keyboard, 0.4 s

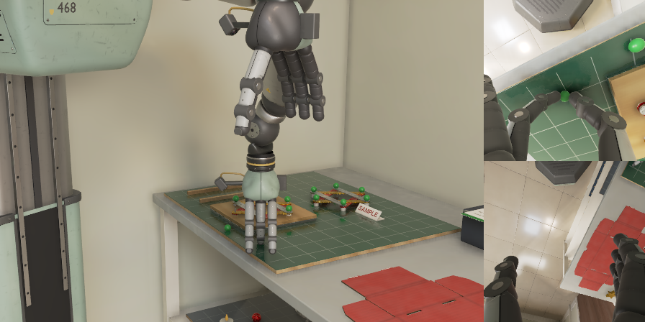R 45 129 794, 0 100 0, 59 0 81, 126, tips 0 -75 145, 23 74 147, 0 74 147, -23 74 147. L 40 458 1219, 1 100 0, 3 0 100, 10, tips 0 15 145, 23 -97 135, 0 -13 147, -23 -95 135. Base. Camera 487, 0 24 97, 100 0 0

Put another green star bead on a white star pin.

L> r13 x10 index 0 2 0 ring 0 5 4
